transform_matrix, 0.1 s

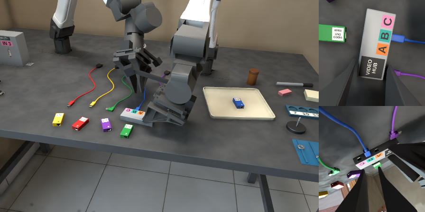R 359 137 59, 69 17 -70, 6 95 30, 20. L 427 188 26, -4 -30 -95, -100 8 1, 47. Camera 983 344 445, -81 -18 -56, -25 97 4
right matrix: -0.719 0.063 0.692 0.359 0.250 0.952 0.174 0.137 -0.648 0.298 -0.701 0.059; gripper: 0.020
left matrix: -0.074 -0.997 -0.038 0.427 -0.949 0.082 -0.304 0.188 0.306 0.013 -0.952 0.026; gripper: 0.047

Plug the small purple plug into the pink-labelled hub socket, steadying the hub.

right matrix: -0.724 0.067 0.687 0.354 0.337 0.903 0.267 0.132 -0.603 0.424 -0.676 0.067
left matrix: -0.143 -0.990 -0.024 0.424 -0.951 0.144 -0.274 0.189 0.274 -0.016 -0.962 0.038
